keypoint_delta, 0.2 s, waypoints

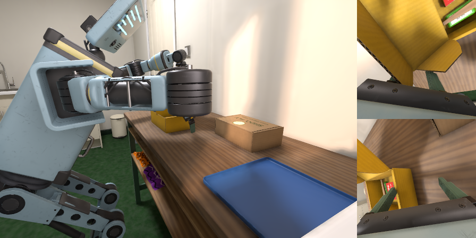R 34 234 810, 13 80 58, 39 50 -78, 110. L 55 122 1125, 23 97 10, -92 18 35, 50. Base. Camera 297, -1 26 96, 100 3 0

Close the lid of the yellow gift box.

R500506502503509493500498496 L446473472500500502500500502
